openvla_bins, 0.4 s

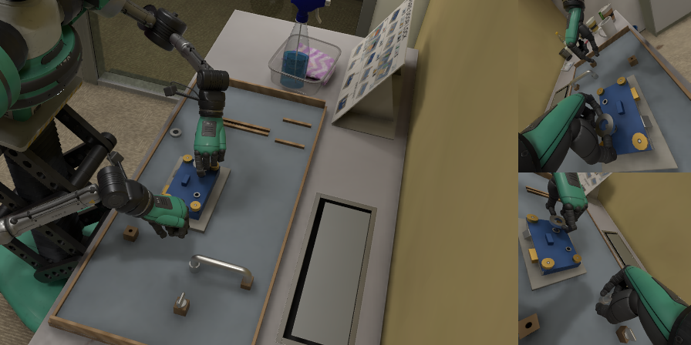R -196 129 1208, -8 69 72, 94 -20 29, 5, tips 15 32 125, 16 61 126, 6 44 74, -10 40 66, -21 39 60. L -143 -14 1392, -8 69 72, 1 -73 69, 23, tips 17 -20 107, 17 -72 107, 6 -45 65, -10 -41 58, -22 -41 52. Base. Camera 1838, 8 -69 -72

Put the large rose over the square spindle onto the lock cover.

128 128 128 128 128 128 15 128 128 128 128 128 128 128 128 128 128 128 128 128 128 128 126 138 138 128 124 132 49 128 128 128 128 128 128 128 128 128 128 128 128 128 128 128 128 128 128
